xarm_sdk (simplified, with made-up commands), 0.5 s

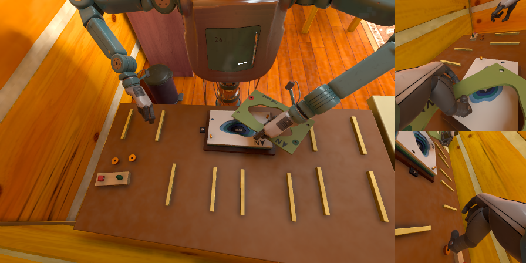R 415 -325 138, 45 -10 -89, 65 72 25, 32, tips 16 14 109, 16 80 109, 6 44 74. L 421 122 96, -28 -32 -91, -78 63 2, 22, tips 17 -21 107, 17 -71 107, 6 -45 63. Base. Camera 745 -11 722, -44 -16 -89, -11 99 -12
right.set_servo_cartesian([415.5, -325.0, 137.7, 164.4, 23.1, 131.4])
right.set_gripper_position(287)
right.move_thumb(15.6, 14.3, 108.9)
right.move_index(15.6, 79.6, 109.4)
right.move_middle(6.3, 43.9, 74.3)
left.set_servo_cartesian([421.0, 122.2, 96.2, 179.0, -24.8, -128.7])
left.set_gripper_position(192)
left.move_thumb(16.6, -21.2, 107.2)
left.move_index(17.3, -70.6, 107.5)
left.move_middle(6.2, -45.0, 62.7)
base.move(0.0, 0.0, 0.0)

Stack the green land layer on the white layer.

right.set_servo_cartesian([415.6, -325.2, 137.6, 164.3, 23.0, 131.4])
right.set_gripper_position(291)
right.move_thumb(15.5, 14.1, 108.9)
right.move_index(15.9, 79.6, 109.0)
right.move_middle(6.3, 43.9, 74.4)
left.set_servo_cartesian([434.0, 80.4, 88.7, 179.4, -24.9, -110.9])
left.set_gripper_position(59)
left.move_thumb(17.3, -33.7, 102.6)
left.move_index(18.8, -59.1, 103.0)
left.move_middle(6.2, -45.0, 62.6)
base.move(0.1, 0.0, 0.0)
